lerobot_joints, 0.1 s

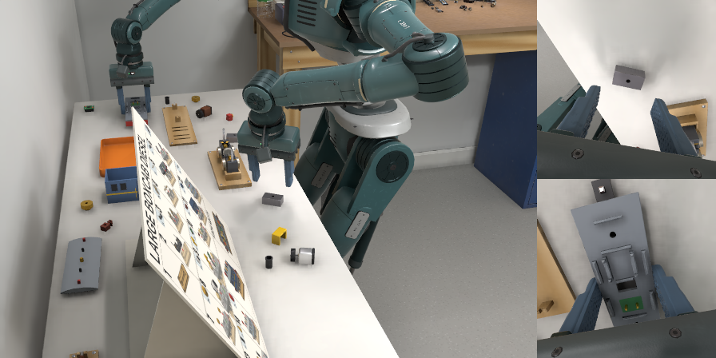R joints 85 36 -106 81 89 -70 -44, 521 -208 875, 0 0 -100, 100 -1 0, 55. L joints 57 89 -79 131 -90 71 -82, 265 308 913, -13 -22 -97, 86 -51 0, 58. Torso joints 438. Base. Camera 506 1295 1485, -20 -85 -49, -97 23 0
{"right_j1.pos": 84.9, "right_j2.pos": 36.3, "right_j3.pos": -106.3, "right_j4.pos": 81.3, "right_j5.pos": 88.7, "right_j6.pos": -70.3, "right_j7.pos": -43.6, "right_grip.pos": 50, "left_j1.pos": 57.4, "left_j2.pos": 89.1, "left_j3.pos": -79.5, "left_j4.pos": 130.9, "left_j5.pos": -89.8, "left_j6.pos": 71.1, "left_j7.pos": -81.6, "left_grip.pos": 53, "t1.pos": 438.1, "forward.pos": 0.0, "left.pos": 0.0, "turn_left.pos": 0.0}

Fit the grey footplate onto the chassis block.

{"right_j1.pos": 85.4, "right_j2.pos": 36.5, "right_j3.pos": -106.0, "right_j4.pos": 81.8, "right_j5.pos": 88.9, "right_j6.pos": -70.9, "right_j7.pos": -43.5, "right_grip.pos": 41, "left_j1.pos": 57.4, "left_j2.pos": 89.1, "left_j3.pos": -79.5, "left_j4.pos": 130.9, "left_j5.pos": -89.9, "left_j6.pos": 71.0, "left_j7.pos": -81.6, "left_grip.pos": 53, "t1.pos": 438.2, "forward.pos": 0.0, "left.pos": 0.0, "turn_left.pos": 0.0}
